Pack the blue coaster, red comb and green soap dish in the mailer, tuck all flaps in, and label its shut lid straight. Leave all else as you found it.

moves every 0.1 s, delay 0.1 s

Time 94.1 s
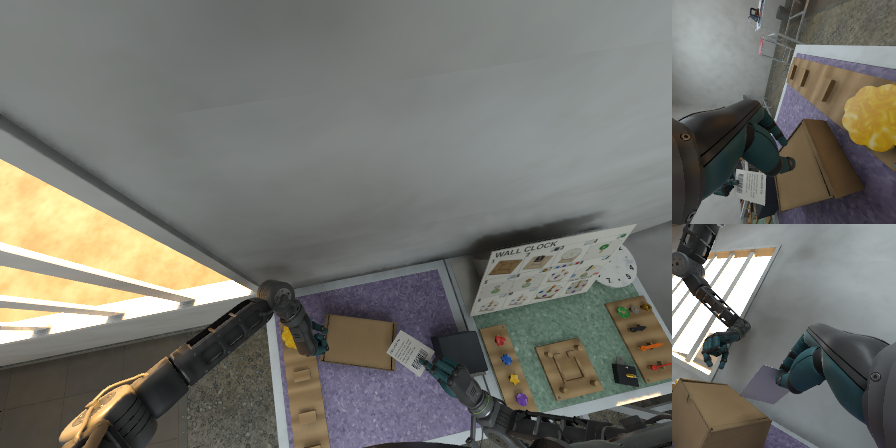C569 R552702237427547550473414542000t515540624i518550625m506545563r490543556e624618211 L489713250562579504495499600011t515472625i515435625m506457574r490460566e407634216 E489569

R450501518507475499500
R450500519507475497500
R452499519507477496500
R460499515507482496500
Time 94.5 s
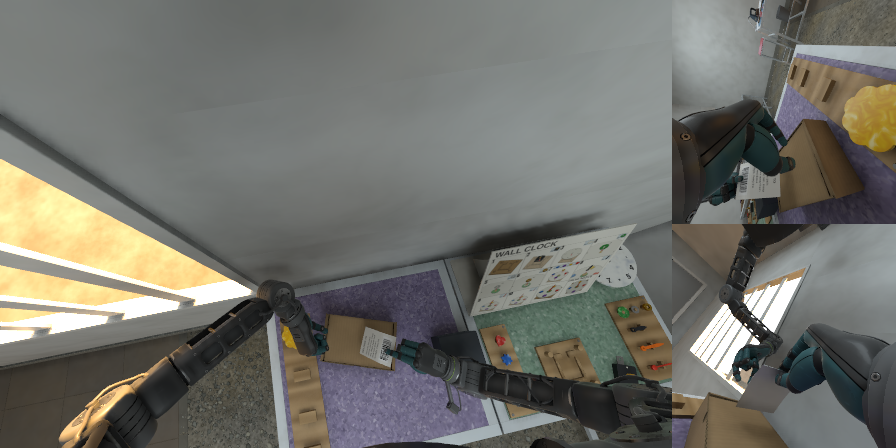C569 R530702244414544525460411521000t516540624i518550625m506545563r490543556e619623223 L489713250562579504495499600011t515472625i515435625m506457574r490460566e407634216 E489569

R471500510505487497500
R485500505502492498500
hold
hold
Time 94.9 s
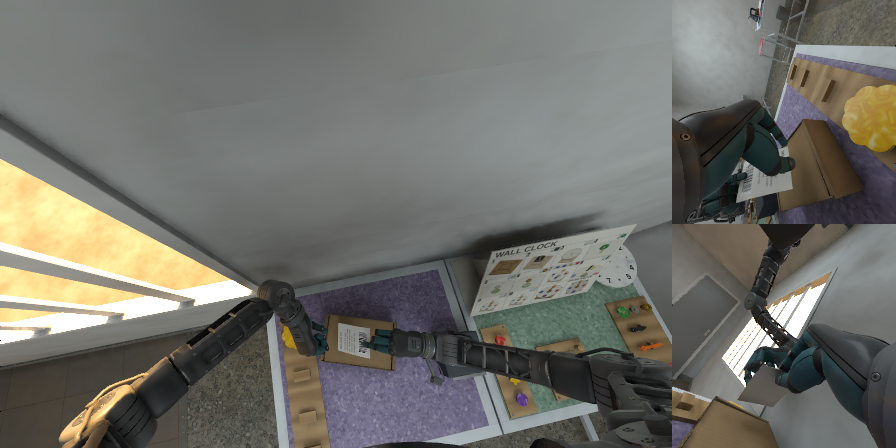C569 R517702248412547511453412506000t516540624i518550625m506545563r490543556e616626232 L489713251562579504495499600011t515472625i515435625m506457574r490460566e407634216 E489569

hold
hold
R501502500499501500500
R502506499496502501500
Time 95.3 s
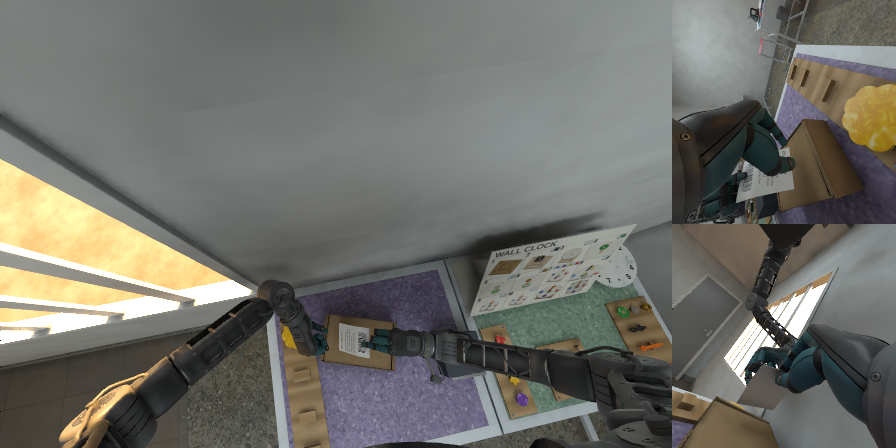C569 R517702248412547511453412506000t516540624i518550625m506545563r490543556e615626232 L489713250562579504495500600011t515472625i515435625m506457574r490460566e407634216 E489569

R504511499493504501500
R506515499490505501500
R508517499491505500500t504512495
R508517499493504499500
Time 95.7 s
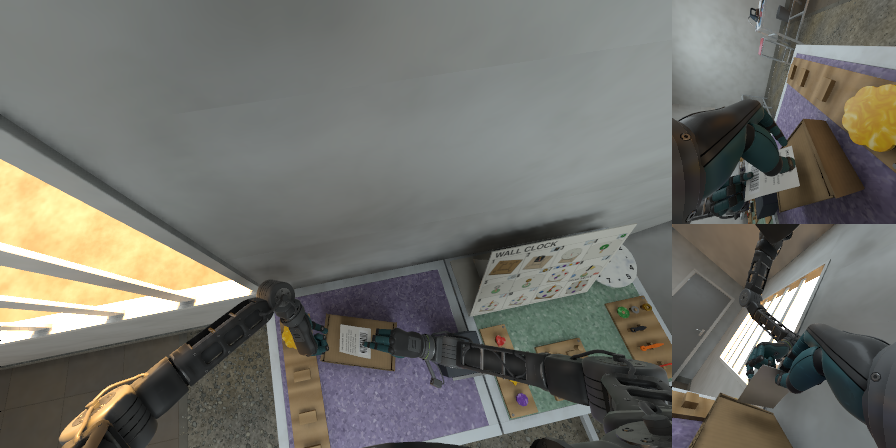C569 R519706247412547510455412516000t516540624i518550625m506545563r490543556e613628230 L489713250562579504495500600011t515472625i515435625m506457574r490460566e407634216 E489569

R509517499495501496500
R509517499497499493500
R508517500498499491500
R507517499498499489500
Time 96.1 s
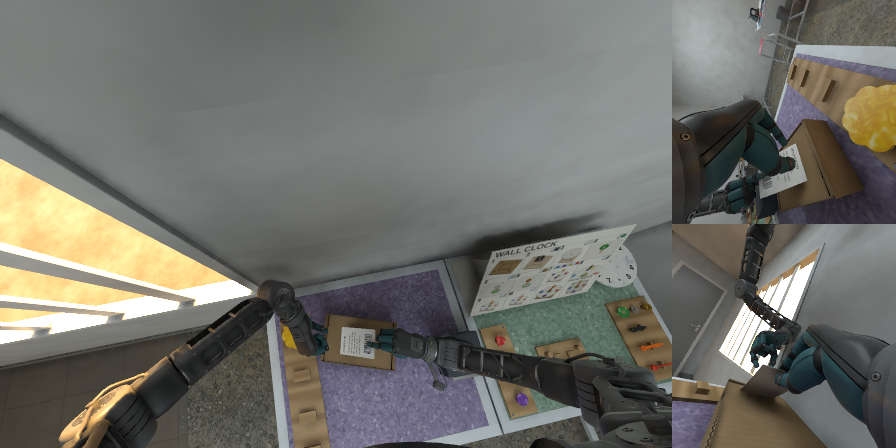C569 R523714247416554508449417525000t516540623i518550625m506545563r490543556e611629229 L489713250562579504495500600011t515472625i515435625m506457574r490460566e407634216 E489569

R504515499498498489500
R503511500498498490500
R501506501499499494500
hold
